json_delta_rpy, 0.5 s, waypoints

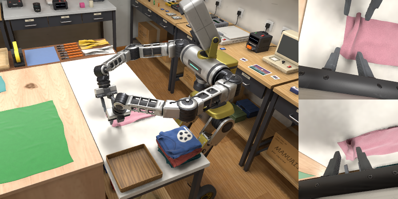R 558 -98 900, -1 52 -86, -100 1 1, 39. L 561 4 897, -2 -44 -90, -100 1 1, 40. Base. Camera 905 961 1767, -39 -71 -58, -89 45 5

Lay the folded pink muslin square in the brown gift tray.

{"right": {"position": {"x": -1.0, "y": -0.6, "z": 9.3}, "rotation": {"roll": 0.1, "pitch": -0.7, "yaw": 0.1}}, "left": {"position": {"x": 0.0, "y": 0.1, "z": 10.0}, "rotation": {"roll": -0.3, "pitch": -0.1, "yaw": 0.0}}}
